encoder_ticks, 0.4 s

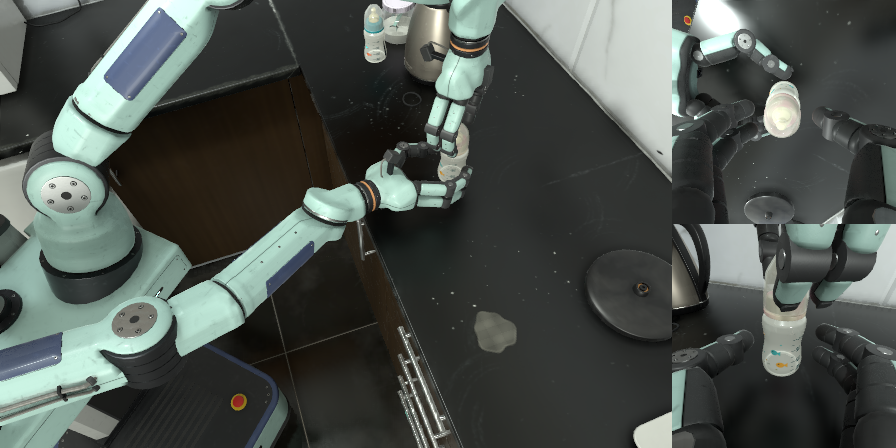R joints -38 110 62 40 8 -25 14, 556 640 53, 49 85 -19, 87 -50 0, 73, tips 0 -48 176, 15 47 178, -15 47 178. L joints 48 37 24 61 -58 91 -150, 564 662 126, 1 -2 -100, 15 99 -2, 68, tips 0 46 176, 15 -44 178, -15 -45 178. Torso joints 535. Camera 737 5 794, -34 46 -82, 88 47 -10
1618,3299,2753,2506,2137,1762,2210,73,0,-48,176,15,47,178,-15,47,178,2598,2466,2323,2747,1389,3079,346,68,0,46,176,15,-44,178,-15,-45,178,535

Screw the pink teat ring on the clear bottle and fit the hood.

1736,3256,2767,2761,2188,1605,2194,75,0,-49,176,15,48,178,-15,48,178,2577,2451,2312,2701,1374,3150,301,69,0,47,176,15,-46,178,-15,-46,178,535
